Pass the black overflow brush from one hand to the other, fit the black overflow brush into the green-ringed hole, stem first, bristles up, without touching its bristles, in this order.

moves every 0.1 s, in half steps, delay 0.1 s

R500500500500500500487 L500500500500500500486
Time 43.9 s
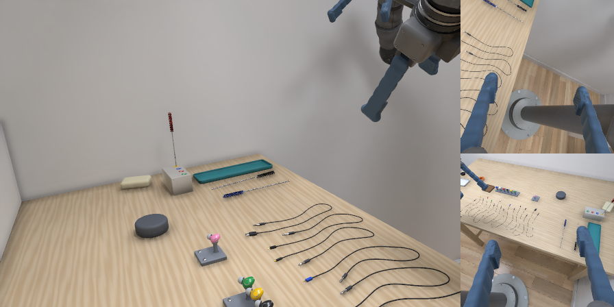C516 R580495513441560446427490568124e637523595 L569528418499568574582459539124e624518317

R490510501500502498500 L498502500500502502500
R476528501502504498475 L494506503499504508472
R456552503503506494500 L489512505498510514500
R438572505503510492463 L485518508498514520460
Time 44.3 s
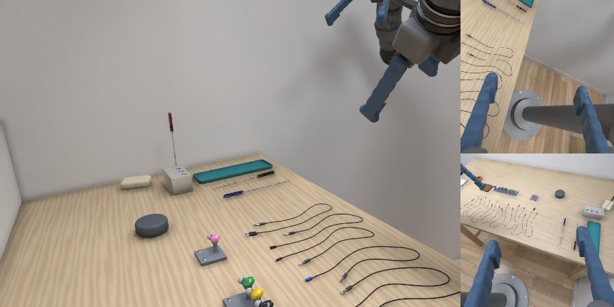C516 R576500513441561447429491569103e638525595 L568529418498568573585462537113e624518317

R426586506503512490500 L481522510497516525468
R422592507505512489487e496538480 L479526510497518528481
R420592507505512489500 L479526510497520530500
R418594507505514489487 L477526511497520528485
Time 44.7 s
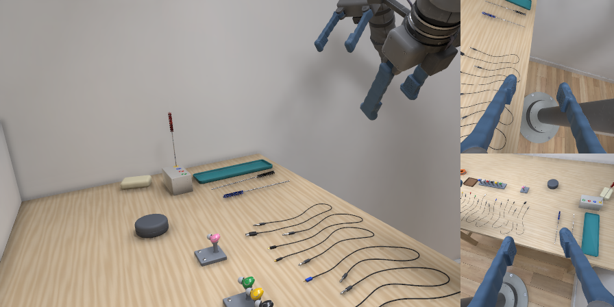C516 R562516514442567453433494574073e637531592 L565533420495569572594478527067e623516317

R418594507505514489500 L477524511497518528500
R421594509505514489488 L479524510497518528486
R421592509505514489500e478530468 L479524510497518530500
R420592507505514491492 L479526510497518530491
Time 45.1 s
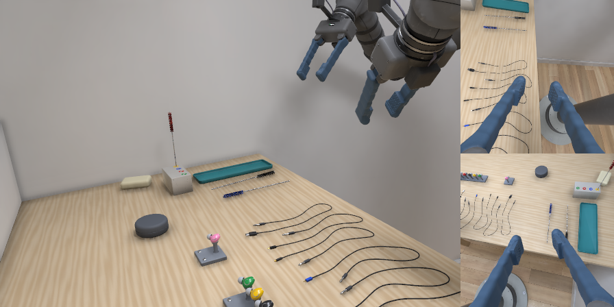C516 R547533516444572459439497579048e634536587 L561538422492569572599496515039e621515317

R418594507505514491500 L477526511497518528500
R418594507505514489500e473508475 L479524510497520528500
R418592507505514489500e467498478 L479524510497520528500
R419592509505514489500e465490480 L479524510497518530500
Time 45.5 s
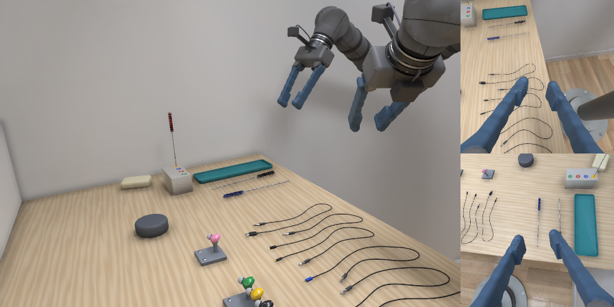C516 R532550517446577466445499584040e628538582 L557543424488569572599514503030e620513317

R420592507505514491500e461494472 L477524511497518530500
R419592509505514491500e458490471 L477524511497518528500
R418590507505514491500e453494459 L477524511497518528500
R420590507505514489500e451490455 L479524510497518528500
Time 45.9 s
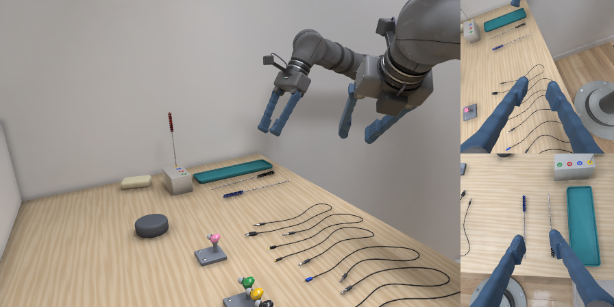C516 R518567518449582473452500588040e621537576 L552547426484567572594532491030e618511317

R428580506505512491500e453490457 L483520510497516525500
R442564507503510494500 L485516508498512520500
R460540505502508496500 L491510505499508512500
R480520502
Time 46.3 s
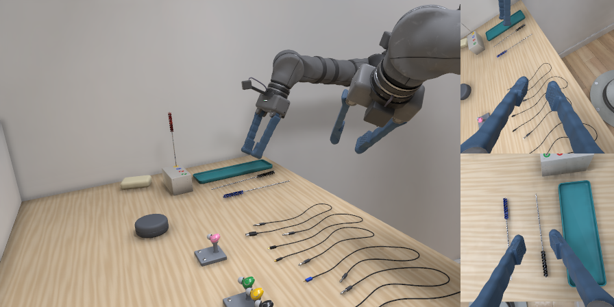C516 R507580519452585477458501591040e613535568 L550550428481566573588544482030e616509317

hold
hold
hold
R500508500503500494476
R500516502507500487500
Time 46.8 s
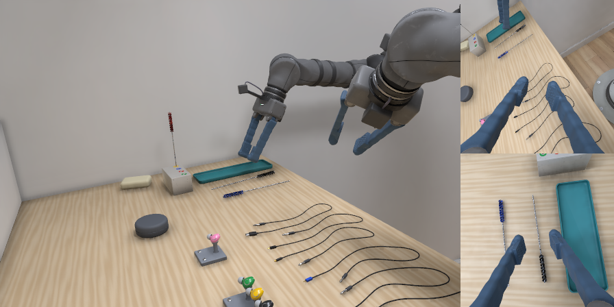C516 R506581520452585478458500591040e612535567 L550550428481566573588545482030e616509317

R502526502511498477500
R504536502514498468500e449452460
R502540504518498464500e440440446
R502540504518498464500
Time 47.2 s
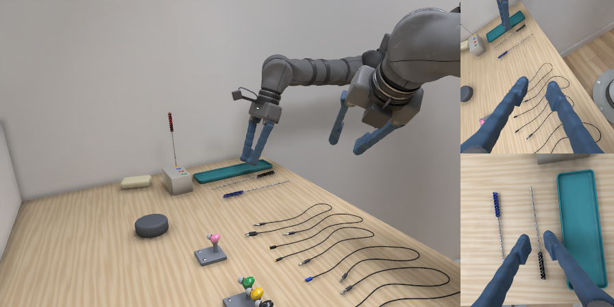C516 R506586520466593484458500591016e604528560 L550550428481566573588545482030e616509317

R503538506518498464500
R505538506516498466500
R504534504513498476500
R502532502
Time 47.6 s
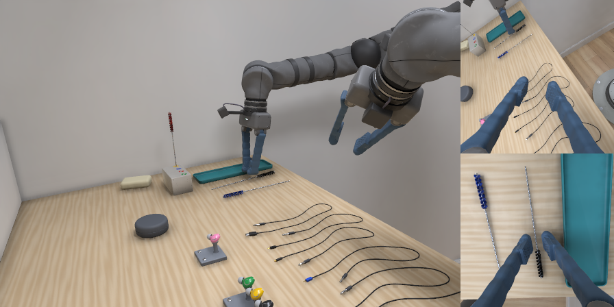C516 R507594521488599493456501590016e594520544 L550550428481566573588545482030e616509317

R500526502 L500500500
R500522500
hold
R500516500500500500492
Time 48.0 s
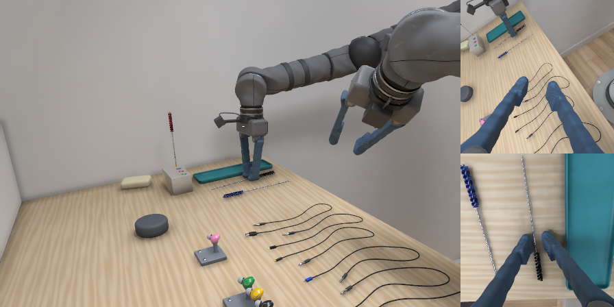C516 R507596521491599496456500590016e594520542 L550550428481566573588545482030e616509317

R500516500500500500492
R500516500500500500492
hold
hold
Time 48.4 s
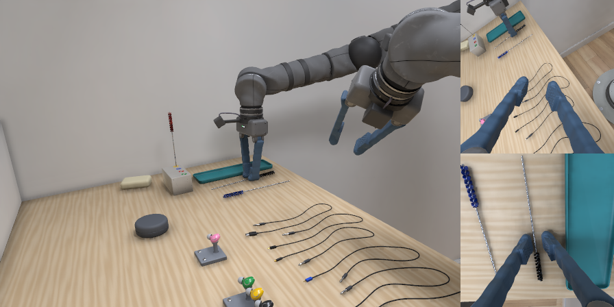C516 R507596521491600496456500590016e593520541 L550550428481566573588545482030e616509317

R500514500500500502496
hold
hold
R500514500498500500497
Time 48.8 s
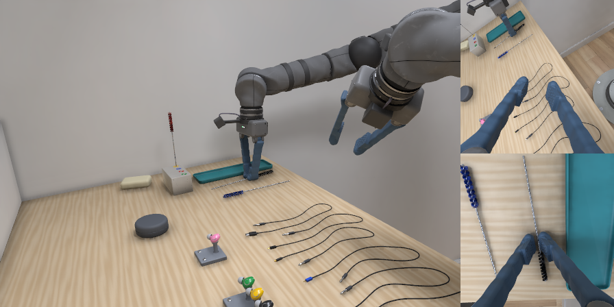C516 R507597521491599496456500590003e594521541 L550550428481566573588545482030e616509317

hold
R500512502
hold
hold
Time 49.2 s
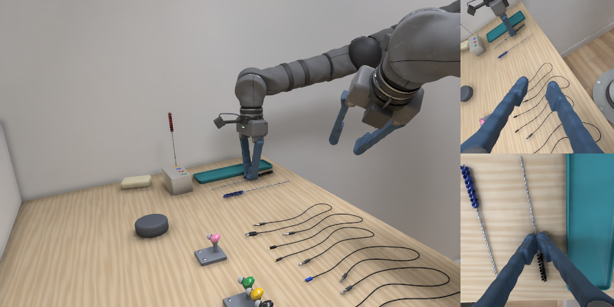C516 R507597521491599495456500590000e594521541 L550550428481566573588545482030e616509317

hold
R500502502
R500492502
R500482502
R502476500500500500500
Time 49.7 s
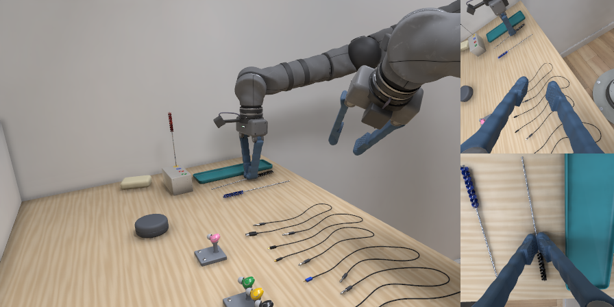C516 R507596521491599495456500590000e594520542 L550550428481566573588545482030e616509317

R500468500
R500466500
R500476500
hold
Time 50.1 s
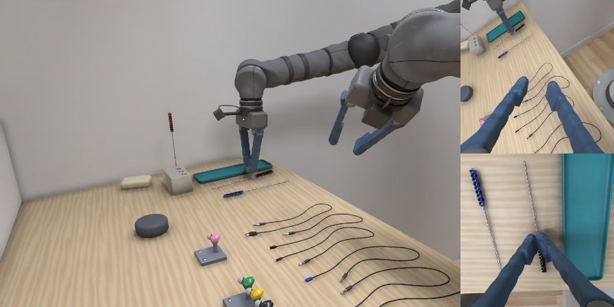C516 R507590521490599495456500590000e594518545 L550550428481566573588545482030e616509317

hold
R500492500500500500528
R500486500
R500486500
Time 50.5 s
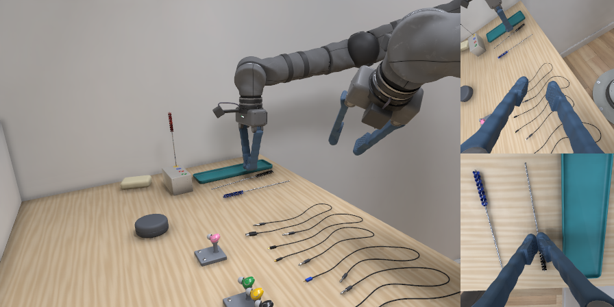C516 R507589521490599495456500590000e594517545 L550550428481566573588545482030e616509317

hold
hold
hold
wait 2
R500512498502502498488
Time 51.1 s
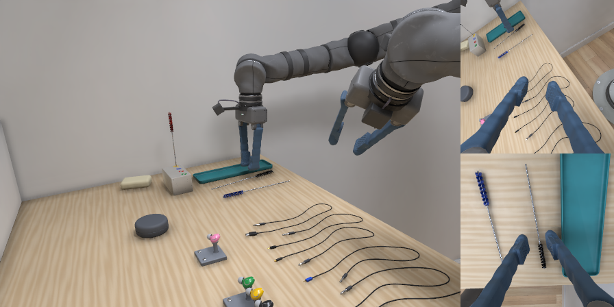C516 R507588521491599495456500590028e594516545 L550550428481566573588545482030e616509317

R500524498503502494500
R502534498503502492500
R500538498503504492500
R500536500504502496500
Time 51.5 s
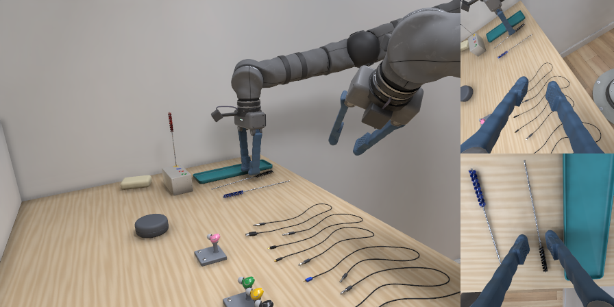C516 R507593521495600497457501590016e592517538 L550550428481566573588545482030e616509317

R500530498
R500522500502500500500
R500516500
R500514500
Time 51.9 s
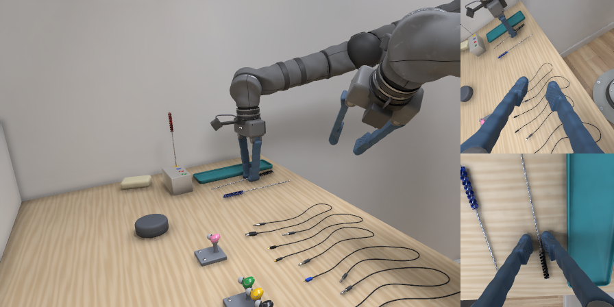C516 R507597520496600498458500591016e591517533 L550550428481566573588545482030e616509317

R500514500500500500492
R500514500500500500492
R500514500500500500492
R500514500500500500494
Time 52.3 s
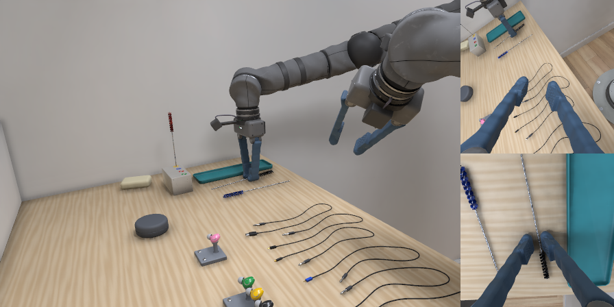C516 R507597520496600498458500591006e591517532 L550550428481566573588545482030e616509317

R500512500500500500497
hold
hold
hold
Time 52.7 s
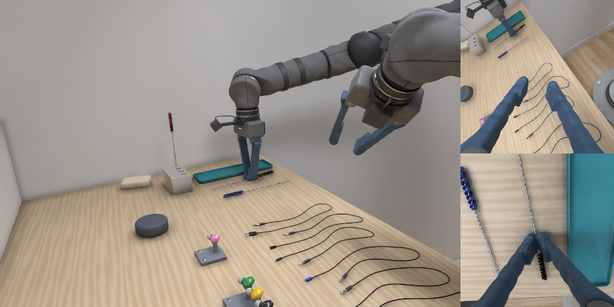C516 R507597520497600498458500591000e591517531 L550550428481566573588545482030e616509317

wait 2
R502502500
R502492500
R502482500
R500474500
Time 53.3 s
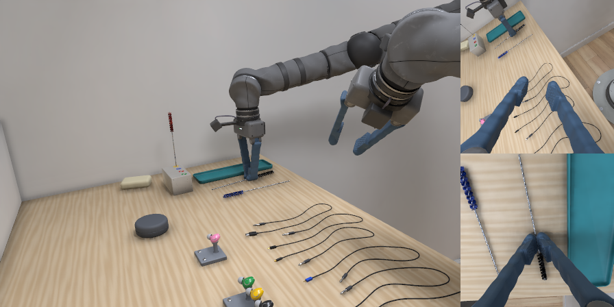C516 R507597520496600499458500591001e591517534 L549550428481566573588545482030e616509317

R498468500
R500466500
R500466502
R500474502
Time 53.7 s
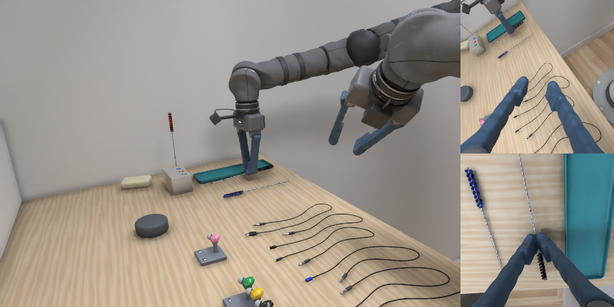C516 R507591520496600499458500591001e591515537 L550550428481566573588545482030e616509317

R500484500
hold
hold
hold
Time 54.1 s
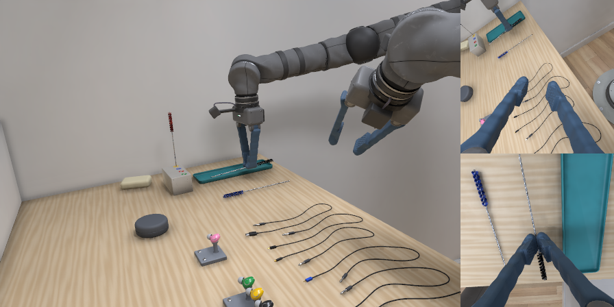C516 R507588520496600498458500591001e591513537 L550550428481566573588545482030e616509317

R508498483494502499500 L494506505499504506500
R518494464486502498500 L489512511498510514500
R527492441477504497500 L482518516495516523500e477492507
R536490425473504495500 L476522519493520527500
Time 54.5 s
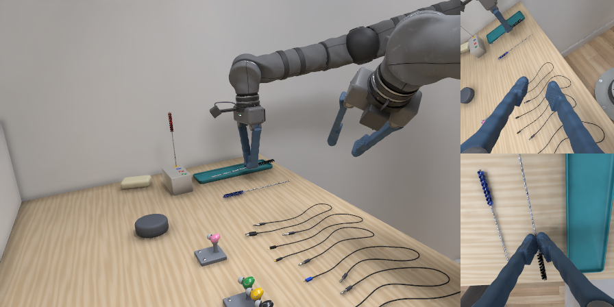C516 R509587516497600493459505591001e592515541 L548552429481566573584549478030e614506317

R540488413469506493500 L472524523493522531500
R545486404465506492500 L471528527492524533500
R547486402463506492500e520546520 L471530529492524535500
R547486398461506492500 L471528529492524537500
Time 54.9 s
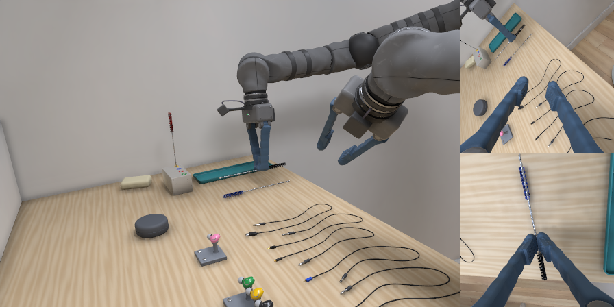C516 R516585500500597475462524590000e595521546 L543556433478565573569563464030e610518322

R547486400461506492500 L471528527492524537500
R547484400461506492500 L471528527492524537500
R547484400463506492500 L471530527492524535500
R547484398463506492500 L471530525492524535500
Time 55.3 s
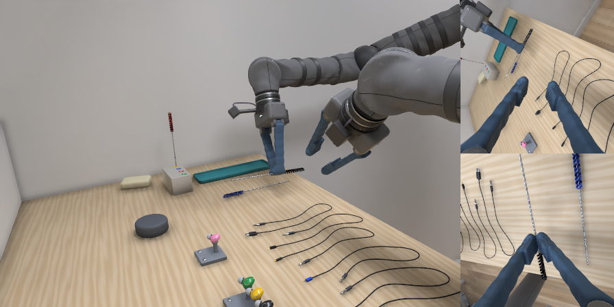C516 R525583482503588453467546583000e600531547 L538562439475563573546574452030e606526326

R547484400463504492500 L471530525492524535500
R547484402463504492500 L471528527492524535500
R541484415467504494500 L475524525491522531500
R531488434473504495500e526552479 L480520518493518527500
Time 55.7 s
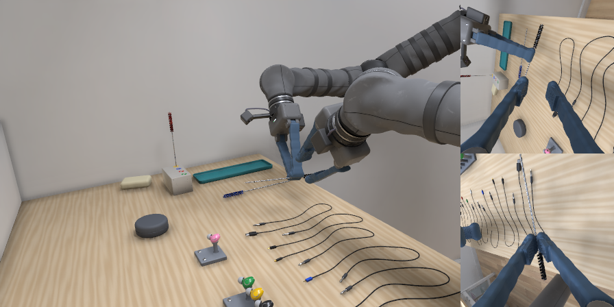C516 R533580464505575434472564571000e604541545 L533567443473561574521579443030e603532331

R520492460484504498500 L487514512496510517500
R510498481492502499500 L494508505499504508500
hold
hold
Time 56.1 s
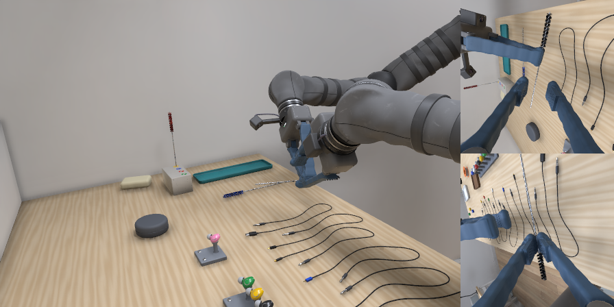C516 R537578457505568427475571565000e607546543 L531569446472560575509579440030e602534332

L494512517500500500500
L490524533500502500500
L485534546
L485536548500504500500
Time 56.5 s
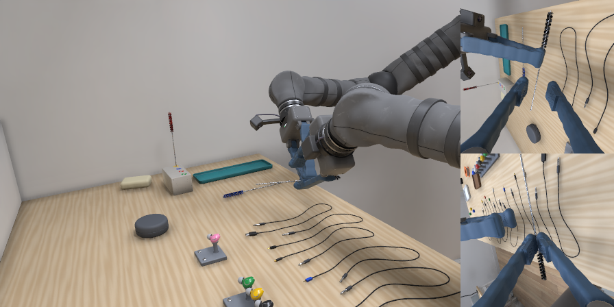C516 R537578457505568427475572565000e607546543 L529572449472560575508579440030e600538337

L486530540
L491522529
L496512515
hold
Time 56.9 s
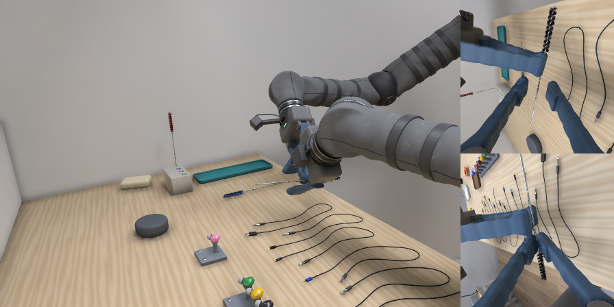C516 R537578457505568427475572565000e607546543 L527577456474560576508579440030e597543342

hold
L500500500500500500470
hold
hold
hold
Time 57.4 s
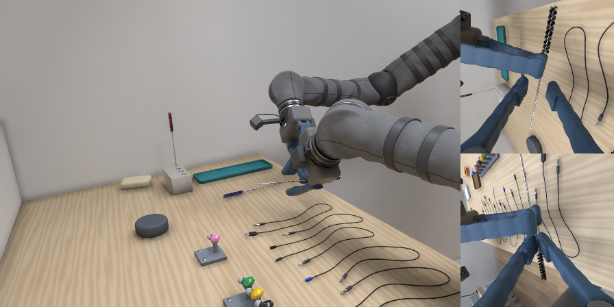C516 R537578457505568427475572565000e607546543 L527578456473560575508579440023e597543342

hold
hold
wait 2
R500502498500500500524
hold
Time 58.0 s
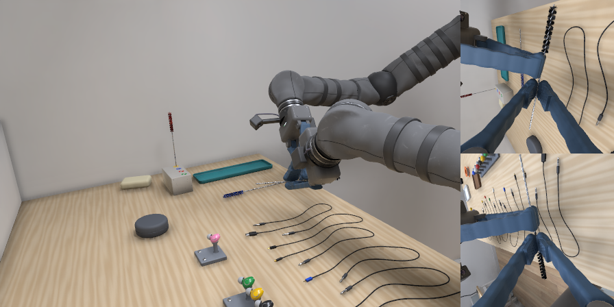C516 R537578457505568427475572565000e607545543 L527578456473560575507579439001e597543342

hold
hold
hold
hold
R499492508
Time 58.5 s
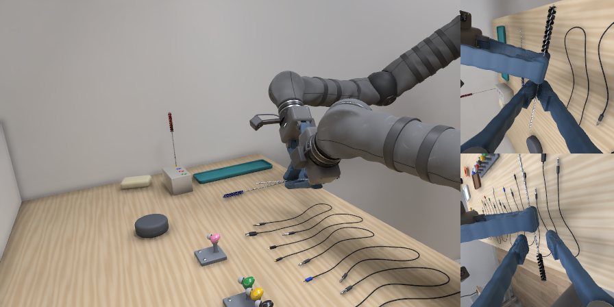C516 R537578457505568427475572565030e607546543 L527578456473560576508579440001e597543342

R499476524
R489468544501498506500
R477470559502496516500
R463482563501492526500 L494498505502498498500
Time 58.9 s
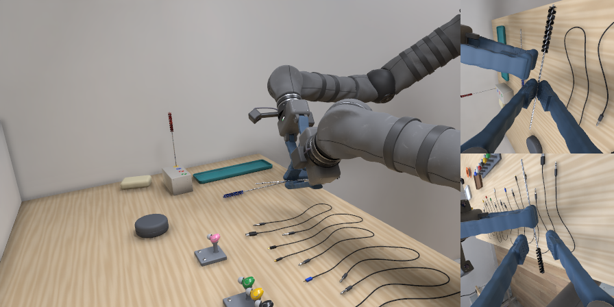C516 R535574463503569427471570565030e607543547 L527578456473560576508579440001e597543342

R453496562502490534500 L487494512507494493500
R448508556502488538500 L474490523515490486500
R446512552503488540500 L463484532522486481500
R446514552503488540500 L454482537526482477500
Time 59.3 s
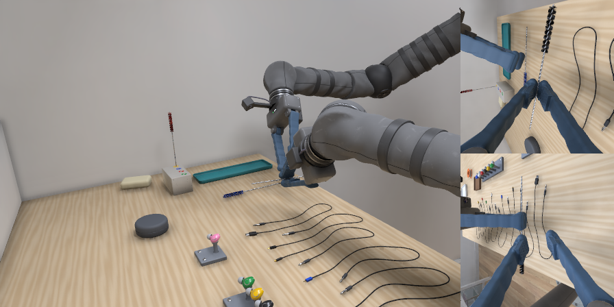C516 R526574474493569428451561563030e607541552 L523576460474556579517583447001e595546346

R446514552503488542500 L450480542528480477500
R446514552503488542500 L451480544529480475500e490542555
R446514552503490542500 L450480542529480475500
R445514551503490540500 L450482542529480475500
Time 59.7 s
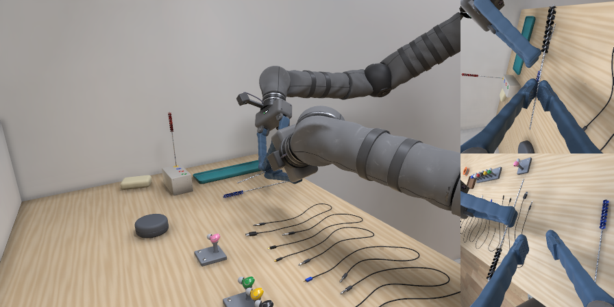C516 R516577483480566428433544559030e608541554 L514572468472546585536587465001e593553356

R446514552503490540500 L448482542530480477500
R445512551503488542500 L448482542530480477500
R446512552503488542500e499504490 L448480542530480477500
R445512551503488542500 L450480542527480475500
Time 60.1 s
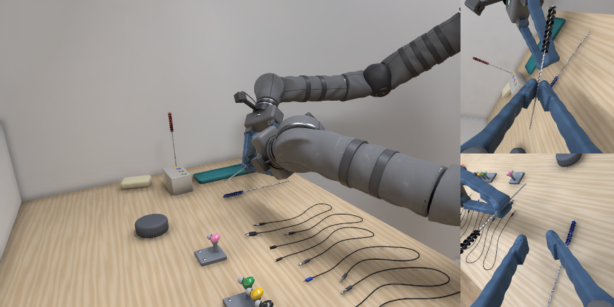C516 R506579493470561427419524554030e608541554 L505569475468534588552584486001e591558366

R445512551503490540500 L450480542529478475500
R451512548502490538500 L450480542529478475500
R460510539501492530500 L450480542529480475500
R473506525502496522500 L448480540527480475500
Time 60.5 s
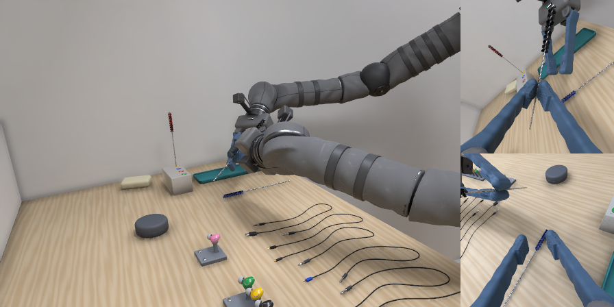C516 R497581501461554425412504548030e605539551 L496565483462524589566574509001e589562378

L448482540527480475500e494516571
R494500505500500504500 L450482542528480477500
L450482542530478477500
L448482540529478475500
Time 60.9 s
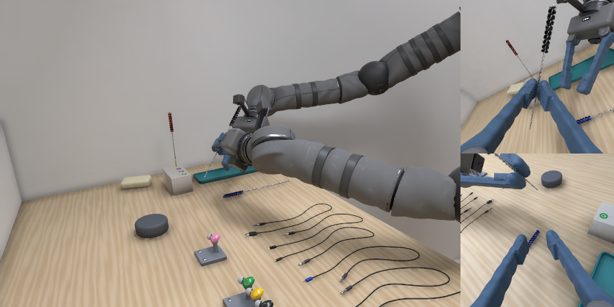C516 R495581503459552425412500547030e605538550 L486562490454514588575560529001e587564391

L448480540529478475500
L448480540527480475500
L448480540527480475500
L448482540529480475500
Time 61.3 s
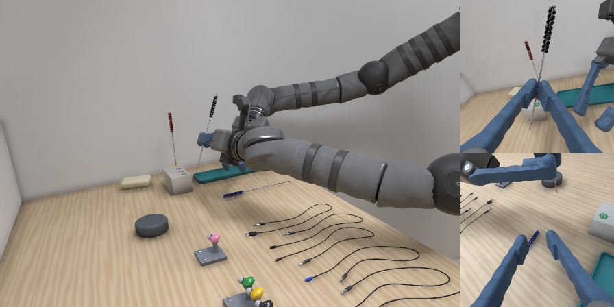C516 R495581503459552425412500547030e605538550 L477558498445507583578540548001e585564404

L448482540529480475500
L450482540529478475500
L448482538527478475500
L452492538525480475500
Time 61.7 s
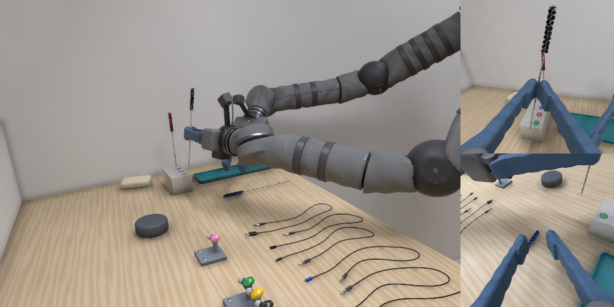C516 R495581503459552425412500547030e605538550 L467555505436502577576517563001e583560417

L456508535524482477500
L467524528518486484500
L480534516511492491500
L491530505
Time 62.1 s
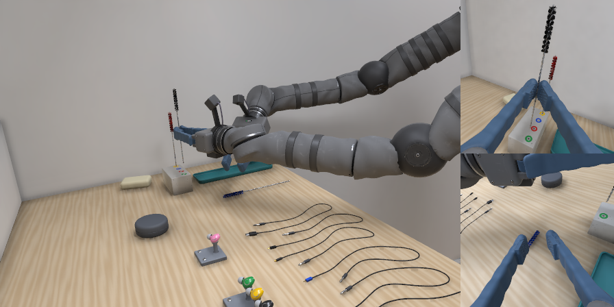C516 R495581503459552425412500547030e605538550 L461558510430500571571500570001e582556428

hold
L500506500
hold
hold
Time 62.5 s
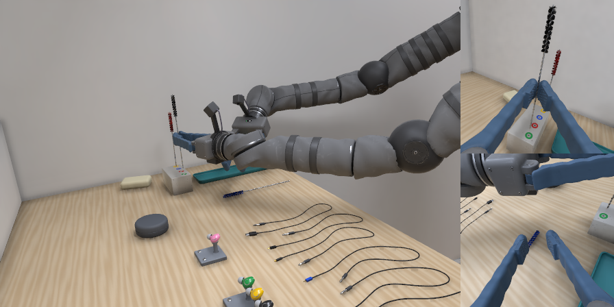C516 R495581503459552425412500547030e605538550 L460560510429500571571500571001e582556429

hold
L500506500
L502512500502500500500
L502516502
L502518500
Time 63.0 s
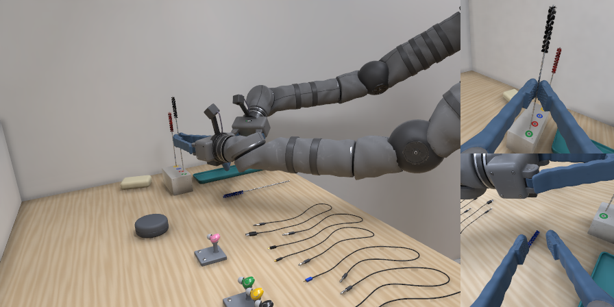C516 R495581503459552425412500547030e605538550 L461562511430500571571499570001e582556429

L500518500
L500516500
L500512500
L500510500
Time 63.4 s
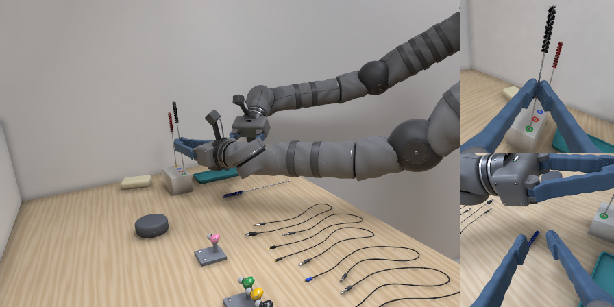C516 R495581503459552425412500547030e605538550 L461564510429499571571499571001e583555431

L500510500500500500500
hold
hold
hold
